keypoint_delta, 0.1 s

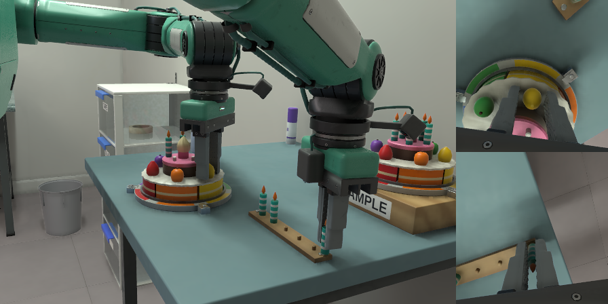R 136 229 511, 0 100 0, 26 0 -97, 9. L -29 202 714, 0 100 0, -43 0 -90, 30. Camera 260, 1 23 97, 100 -3 0

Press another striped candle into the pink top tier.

R501499500502501492497501509 L500483502499500500499500500
